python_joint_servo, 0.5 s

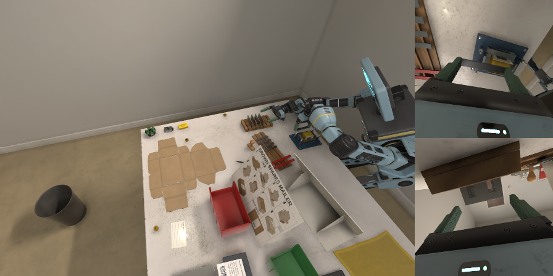R joints 88 24 -45 83 -148 31 20, 772 -103 76, 86 47 -20, -48 88 2, 110. L joints 141 14 -90 85 104 -95 12, 533 24 129, 1 1 -100, -86 -51 -1, 95. Torso joints 261. Base. Camera 897 1072 1107, 18 -63 -75, -97 -24 -3
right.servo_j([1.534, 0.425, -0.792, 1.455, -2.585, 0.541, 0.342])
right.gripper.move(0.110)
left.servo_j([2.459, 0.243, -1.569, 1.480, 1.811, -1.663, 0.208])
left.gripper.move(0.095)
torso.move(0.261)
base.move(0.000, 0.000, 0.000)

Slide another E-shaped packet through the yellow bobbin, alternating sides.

right.servo_j([1.535, 0.425, -0.791, 1.457, -2.585, 0.543, 0.343])
left.servo_j([2.422, 0.190, -1.564, 1.591, 1.796, -1.613, 0.342])
left.gripper.move(0.082)
